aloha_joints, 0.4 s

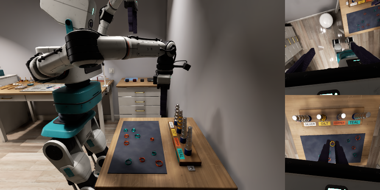R joints 107 32 -103 82 105 -88 53, 525 -179 151, -1 0 -100, -9 -100 0, 17. L joints 168 20 -130 70 155 -115 38, 340 180 515, 0 0 -100, 0 -100 0, 128. Torso joints 361. Base. Camera 511 -769 420, -12 94 -31, 99 12 -2
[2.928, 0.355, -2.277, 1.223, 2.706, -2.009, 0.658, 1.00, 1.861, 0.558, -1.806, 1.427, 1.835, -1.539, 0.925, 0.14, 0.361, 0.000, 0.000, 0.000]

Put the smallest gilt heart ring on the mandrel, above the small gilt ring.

[2.928, 0.355, -2.277, 1.224, 2.707, -2.009, 0.659, 1.00, 1.786, 0.269, -1.757, 0.935, 1.813, -1.591, 0.573, 0.00, 0.361, 0.000, 0.000, 0.000]
